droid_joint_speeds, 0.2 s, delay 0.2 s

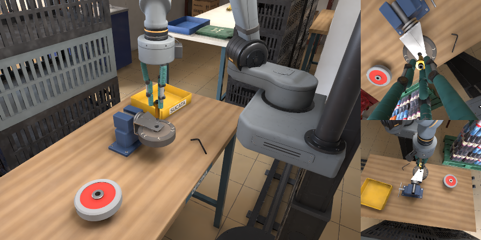R joints 10 -57 9 119 -16 61 -155, 409 185 238, 1 1 -100, 10 -99 -1, 23. Torso joints 870. Base. Camera -8 778 649, 41 -73 -55, -86 -50 2

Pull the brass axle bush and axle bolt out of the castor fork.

[0.23, 0.26, -0.31, 0.40, 0.01, -0.11, 1.44, 0.89, 0.000, 0.000, 0.000, 0.00]
